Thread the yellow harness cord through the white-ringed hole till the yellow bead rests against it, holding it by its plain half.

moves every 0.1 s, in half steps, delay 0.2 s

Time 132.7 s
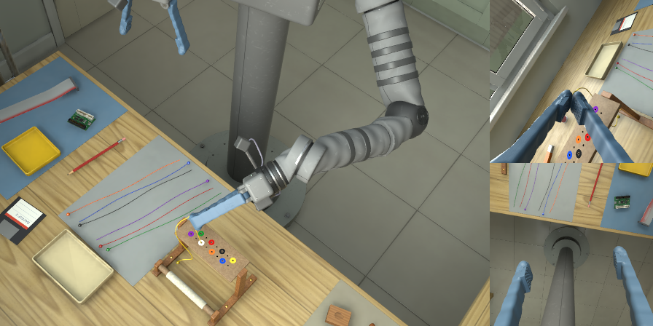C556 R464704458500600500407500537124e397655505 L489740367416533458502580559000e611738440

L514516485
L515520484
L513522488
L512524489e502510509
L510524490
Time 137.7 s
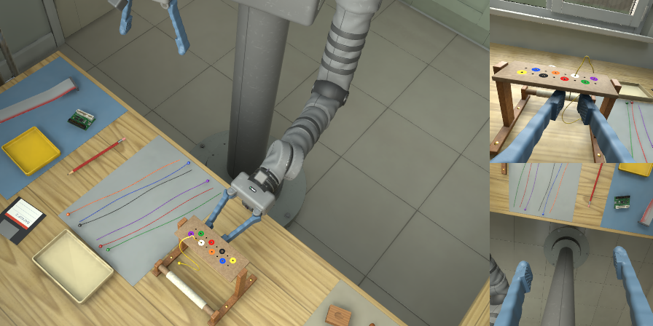C556 R464704458500600500407500537124e397655505 L496762366435518426425500566020e576771486

L494498492
L486498485
L483498480
L483498480
L488496484
hold
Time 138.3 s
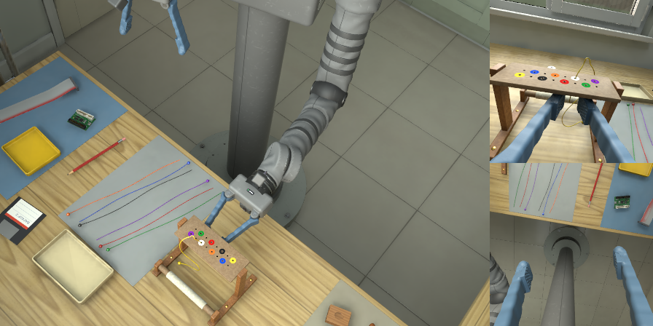C556 R464704458500600500407500537124e397655505 L494761364435517426425500566020e574770483

L499498496
hold
L499500498500500500480
hold
L500500500
hold
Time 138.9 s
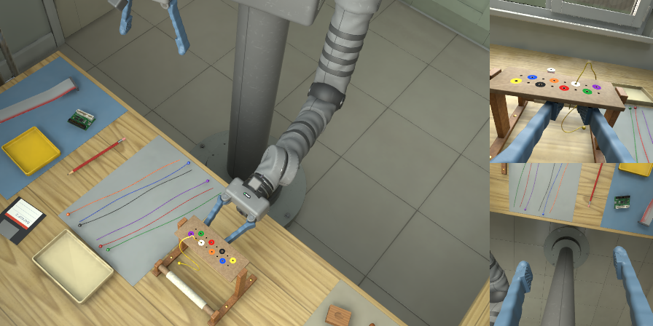C556 R464704458500600500407500537124e397655505 L493761362435518426425500566020e573770482

hold
hold
hold
L501504502
L502510503
